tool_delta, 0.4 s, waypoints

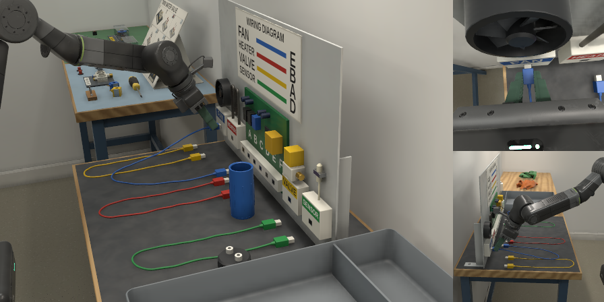R -64 529 1439, 50 85 16, 30 0 -95, 17. Base. Camera 1470, -2 39 92, 100 5 0

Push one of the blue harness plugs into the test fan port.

R513500507501503499483 B500500500
